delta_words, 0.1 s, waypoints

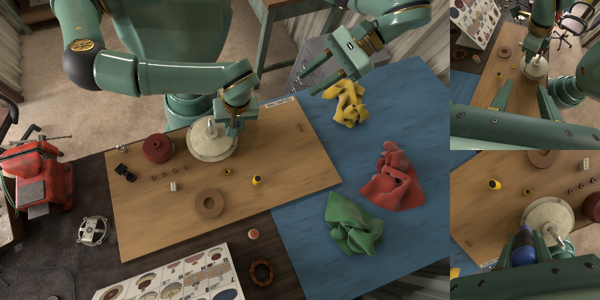R 28 583 311, 0 100 0, -99 0 -10, 29. L 207 441 360, -67 70 -23, -33 0 95, 45. Base. Camera 801, 0 93 38, 100 0 0

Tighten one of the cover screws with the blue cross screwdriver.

R down 4 away 2 cw 40 close 10 L right 1 down 1 near 1 tipaway 0 B500501500
